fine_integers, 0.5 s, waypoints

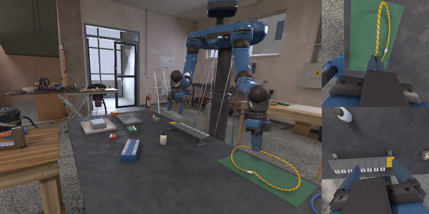R 566 71 156, 0 0 -100, 0 -100 0, 94. L 590 584 109, 1 13 -99, 99 -12 0, 5. Base. Camera 1300 801 411, -63 -75 -22, -77 64 3
56617,7112,15649,31415,-2,-8,9400,58976,58416,10901,-22887,-20186,-1427,501,0,0,0

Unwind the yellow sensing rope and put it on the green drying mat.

56634,7112,15624,31414,-1,-4,9400,53308,58304,4765,-23448,-20688,-281,0,-6,-4,-3
